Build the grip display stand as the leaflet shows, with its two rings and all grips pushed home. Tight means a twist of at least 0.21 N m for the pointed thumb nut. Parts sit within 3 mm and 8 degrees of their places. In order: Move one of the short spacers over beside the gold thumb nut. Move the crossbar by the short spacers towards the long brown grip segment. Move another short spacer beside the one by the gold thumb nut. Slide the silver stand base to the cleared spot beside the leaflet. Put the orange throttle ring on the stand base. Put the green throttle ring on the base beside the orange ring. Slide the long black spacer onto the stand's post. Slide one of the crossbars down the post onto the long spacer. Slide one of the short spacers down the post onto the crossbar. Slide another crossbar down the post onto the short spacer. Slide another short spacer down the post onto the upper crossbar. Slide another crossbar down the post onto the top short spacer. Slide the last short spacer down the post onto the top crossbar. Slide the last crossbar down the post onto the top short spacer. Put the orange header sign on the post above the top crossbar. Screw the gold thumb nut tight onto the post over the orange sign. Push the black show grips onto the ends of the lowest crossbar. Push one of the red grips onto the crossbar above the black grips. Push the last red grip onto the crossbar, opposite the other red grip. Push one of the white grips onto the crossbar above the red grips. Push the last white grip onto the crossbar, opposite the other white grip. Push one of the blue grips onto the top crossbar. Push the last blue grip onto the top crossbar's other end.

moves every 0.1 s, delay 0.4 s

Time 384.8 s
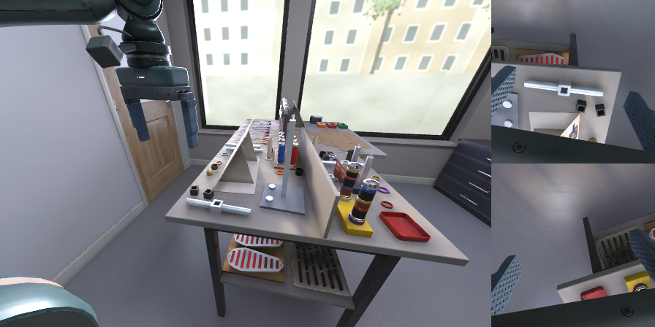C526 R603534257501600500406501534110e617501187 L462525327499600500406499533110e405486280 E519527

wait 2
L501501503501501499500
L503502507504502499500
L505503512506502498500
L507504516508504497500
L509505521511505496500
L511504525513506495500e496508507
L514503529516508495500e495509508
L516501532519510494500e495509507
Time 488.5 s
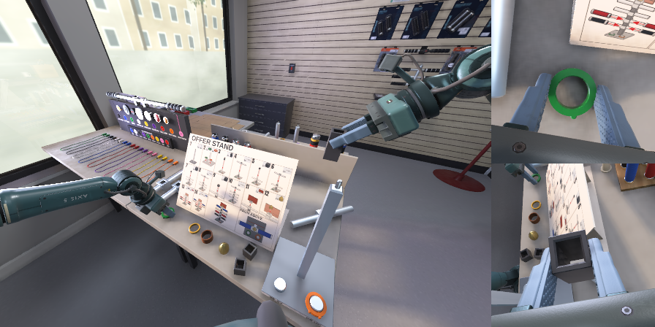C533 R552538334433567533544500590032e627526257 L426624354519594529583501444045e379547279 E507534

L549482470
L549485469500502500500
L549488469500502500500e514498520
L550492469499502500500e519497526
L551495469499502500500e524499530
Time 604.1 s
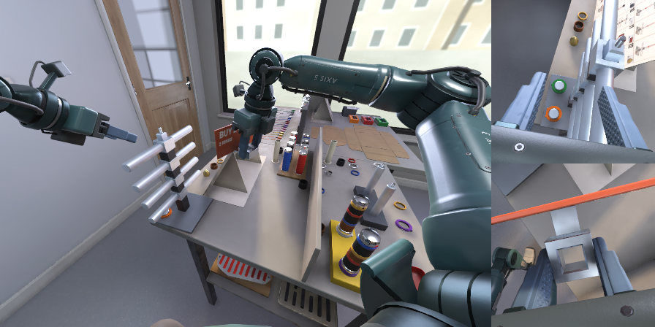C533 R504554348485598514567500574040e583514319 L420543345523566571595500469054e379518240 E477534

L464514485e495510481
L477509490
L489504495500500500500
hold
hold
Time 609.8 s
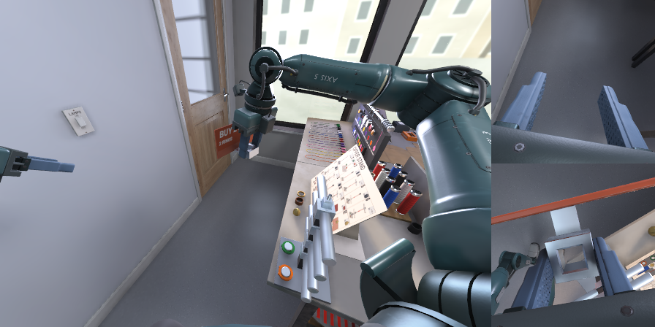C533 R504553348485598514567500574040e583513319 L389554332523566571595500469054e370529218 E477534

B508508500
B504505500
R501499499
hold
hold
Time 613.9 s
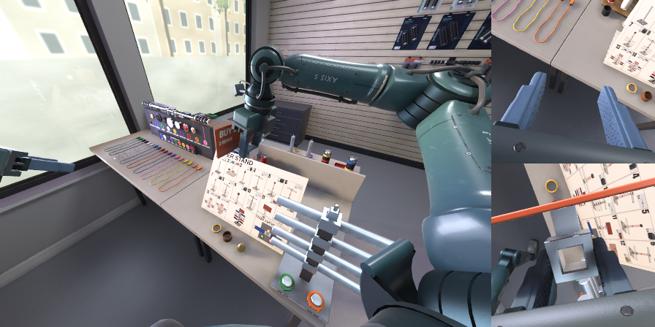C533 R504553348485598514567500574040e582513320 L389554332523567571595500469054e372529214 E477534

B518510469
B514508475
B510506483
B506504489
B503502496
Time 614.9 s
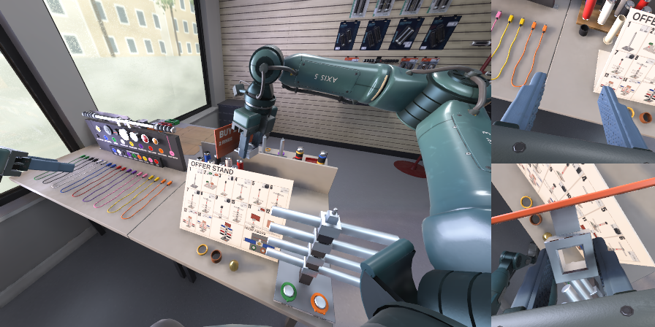C533 R504553348485598514567500574040e583513319 L389554332523566571595500469054e370529219 E477534

B500502497
B501505493
B503508487
B504511481
B504514476
B505517472
B506520467
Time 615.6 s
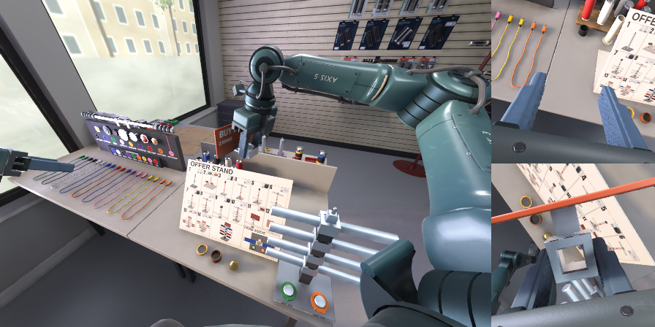C533 R504553348485598514567500574040e582513319 L389554332523566571595500469054e369529218 E477534

B507523462
B508525457
B509527454
B510530450
B511532447
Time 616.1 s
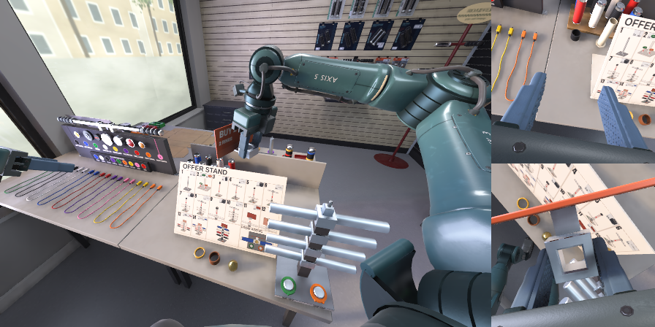C533 R504553348485598514567500574040e583513319 L389554332523566571595500469054e369529219 E477534

B511533444
B512534442
B512536439
B513537438
B513538437
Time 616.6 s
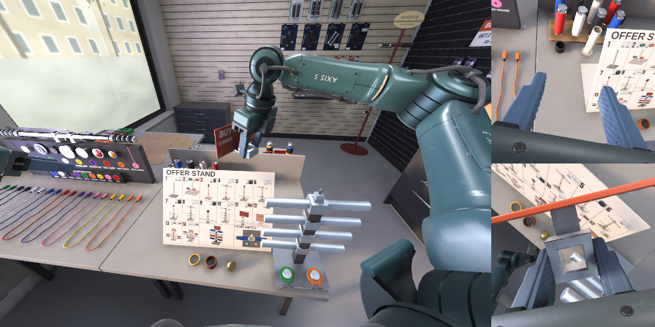C533 R504553348485598514567500574040e583514319 L389554332523566571595500469054e370529219 E477534

B513538436
B513538435
B513537436
B513537437
B512537438
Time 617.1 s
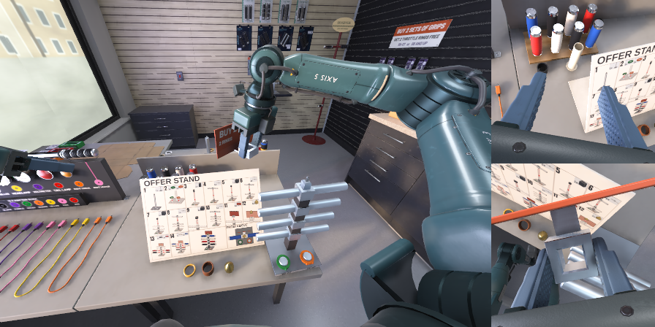C533 R504553348485598514567500574040e583513319 L389554332523566571595500469054e370529219 E477534

B512537439
B512535441
B512533443
B511531446
B510530450
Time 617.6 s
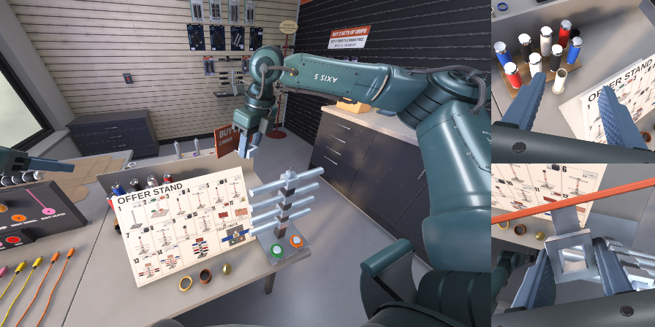C533 R504553348485598514567500574040e583513319 L389554332523567571595500469054e370529218 E477534

B509528454
B508526457
B507523461
B506520466
B505517471
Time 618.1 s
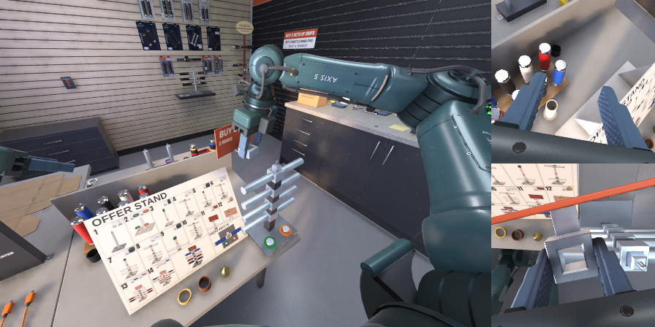C533 R504553348485598514567500574040e583513319 L389554332523567571595500469054e370529218 E477534

B504515476
B504512480
B503508486
B501505491
hold
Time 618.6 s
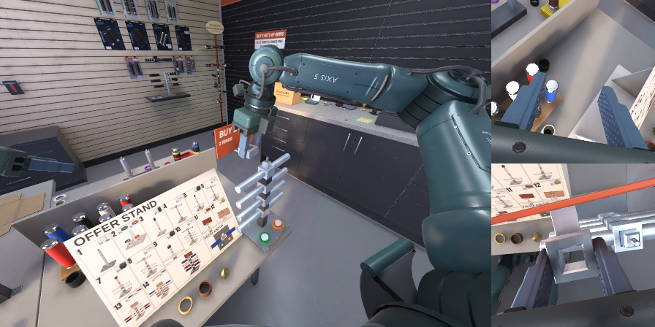C533 R504553348485598514567500574040e583513319 L389554332523566571595500469054e370529218 E477534

hold
hold
hold
E502500
E519500
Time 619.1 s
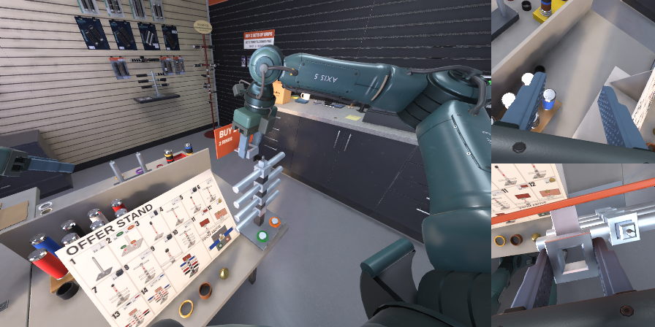C533 R504553348485598514567500574040e583513319 L389554332523566571595500469054e370529218 E477534

E547500
E574500
E585500
E573500
E546500
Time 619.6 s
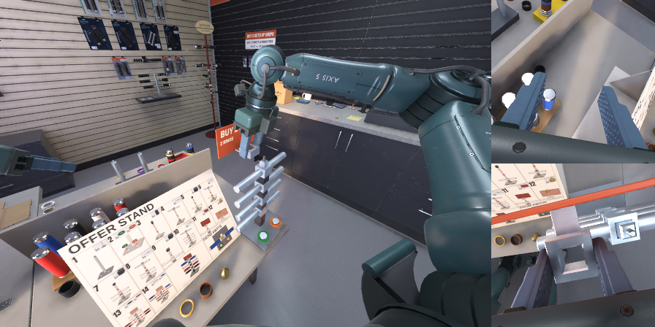C533 R506553348485598514568500573040e584513318 L391554334525566571594500467054e370529221 E478534

hold
hold
hold
hold
hold
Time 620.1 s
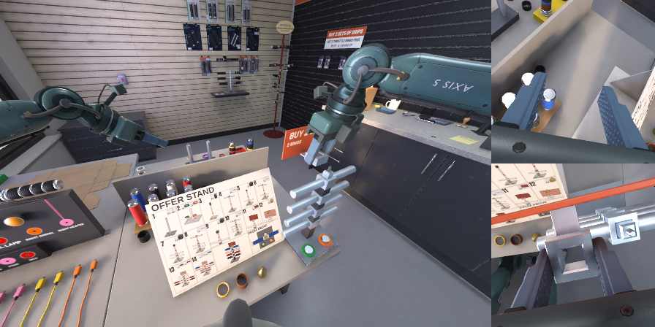C533 R550553337491598519590500543040e612513281 L438554366549566557576500435054e377529269 E499534

hold
R501500499 L493510504498494501500
R501500497 L485522510496487503500
R501499498500499500500 L477536516493479505500
L470546519491473505500
L466551520490470504500
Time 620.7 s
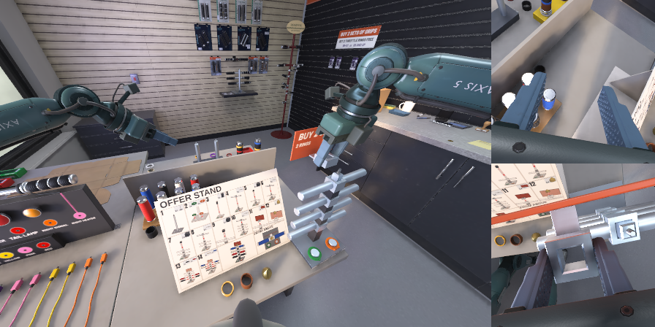C533 R553553336492598519591500541040e614513278 L441555368549567556575500434054e378529272 E501534

L465552520489469504500
L465553519488468503500
L467551519488468501500e524507528
L468550518489470500500e528510530
L471546516490472499500
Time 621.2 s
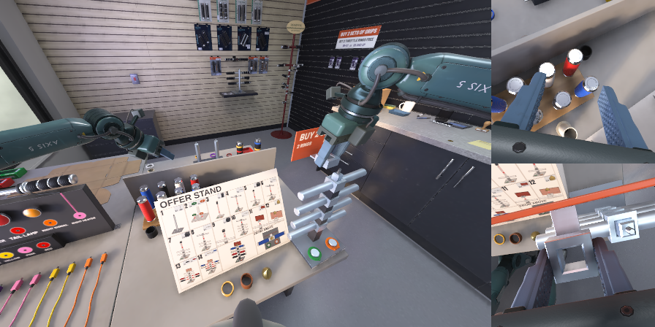C533 R554553335492598519591500542040e614514277 L426578377517579559596499474054e381530277 E501534

L478536512492478498500
L486523507495485498500
L493511503497492499500
hold
L500500500
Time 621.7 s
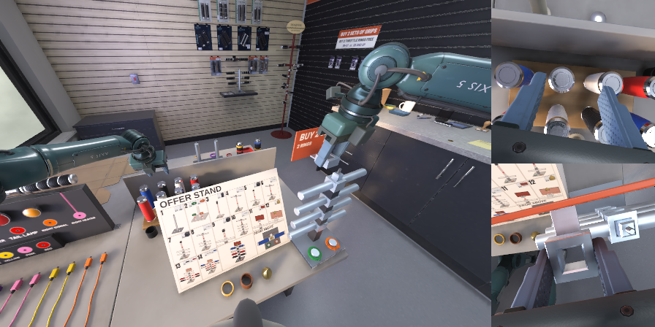C533 R554553335492598519591500542040e614514277 L409604387487590542596500528054e394536292 E501534

hold
L500500500
hold
L500500501
hold
L500500501
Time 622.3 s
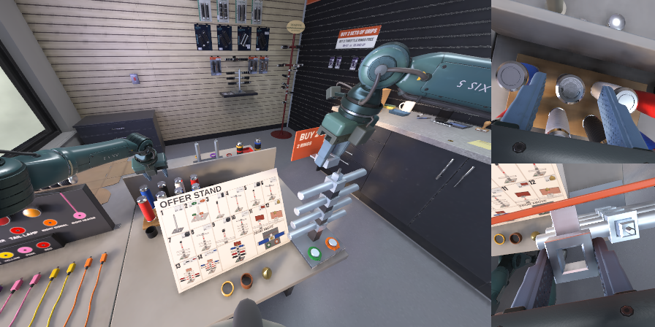C533 R553553335492598519591500542040e614514277 L407609388485591537593500538054e400540296 E501534

hold
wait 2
R510503504 L501512500500500500492
R520506509501501500500 L501524499501500500500
R529509513 L501530500
R532510514 L500529500
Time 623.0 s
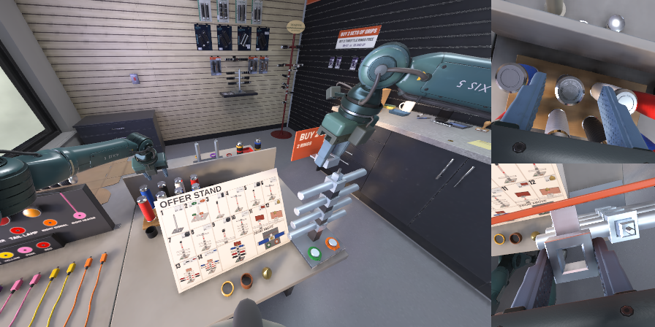C533 R553553335491598519591500542040e614514277 L406609388485591537593500538054e400540296 E501534

R526511511 L500524500
R517511507 L500517500500500500460
R508512503 L501509500500500500460
R503513501 L500503500500500500463
R500514500
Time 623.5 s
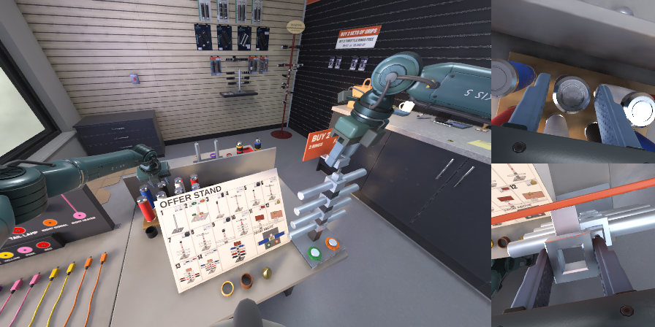C533 R565557340491598519591500541040e618518274 L407620388485591538593500538046e402546297 E501534

R499514500
R499514500
R500512500
R500507500
hold
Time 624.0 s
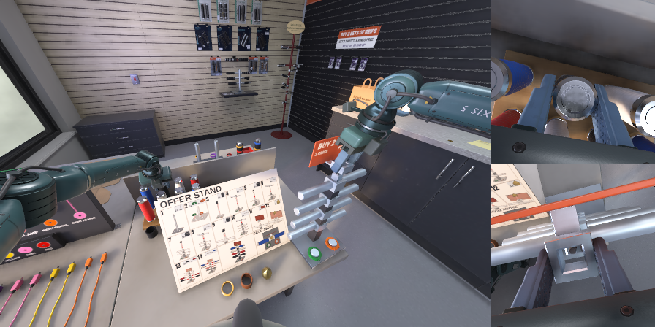C533 R570564342492598519591500541040e620521273 L407625388484591538593500538036e404548298 E501534

hold
hold
R500503499e500497499 L500491500
R500507499499501500500 L500479500
R500507499 L500466500
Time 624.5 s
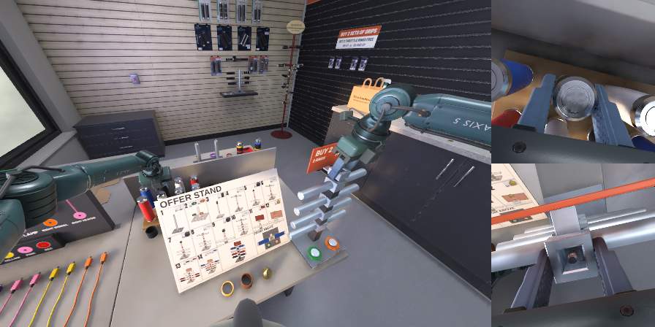C533 R569568342491598520591500541040e620523273 L407625388484591538593500538036e404548298 E501534

R500506499 L501459499
L499450499
R500502499 L499444499
L500440499
L500441495
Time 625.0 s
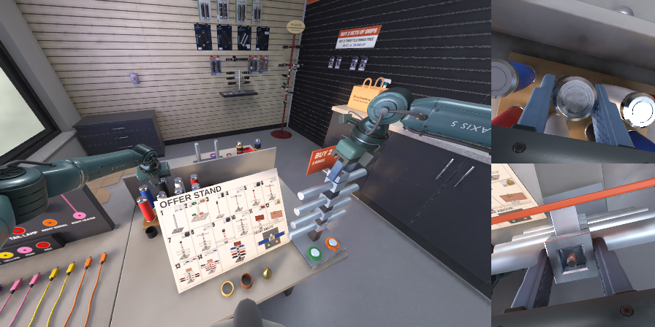C533 R569571342492598519592500540040e620523273 L407617388485591538593500538036e401544297 E501534

L499448482e484474483
L497461467e474478474
L497488455e467490466
L497514449
L496530448
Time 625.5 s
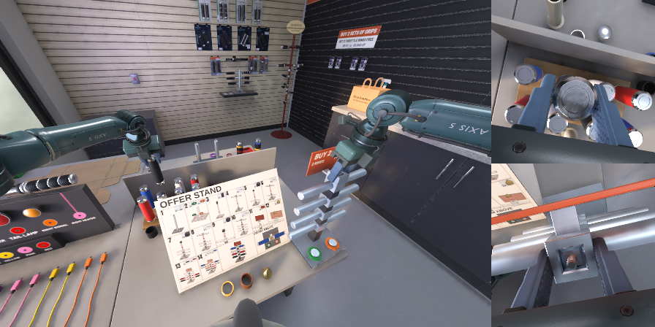C533 R569571342492598520592500540040e620523273 L407587387485591538593500538036e397531294 E501534

L497535450
L498536452
L498534456
L498526466
L499517478
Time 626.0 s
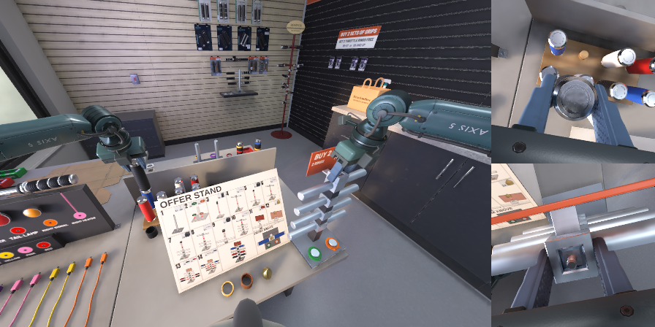C533 R569571342492598520592499540040e621523273 L405583364484591539593500538036e380528275 E501534

L500508490
L500502497
hold
hold
R500501499499500500514
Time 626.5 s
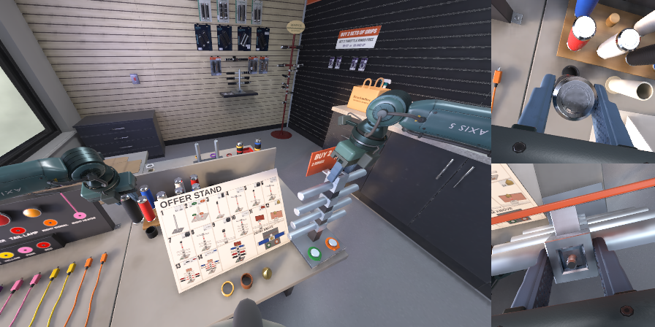C533 R569571342492598520592499540040e621523273 L404599344485591538593500538036e372535261 E501534

hold
R500500500
R500497500
R501488498
R502479496
R501471491500498500500
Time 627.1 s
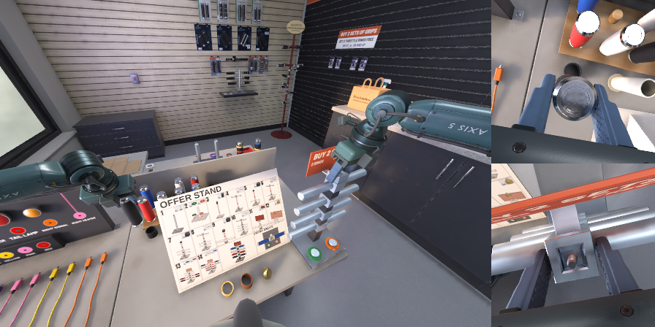C533 R569572342492598519592500540050e620523273 L404599343485591538593500538036e371535260 E501534

R498470485500495500500
R490492473498488500500
R481518463497481499496
R477532458497478498500
R476534456497477499500e506508493
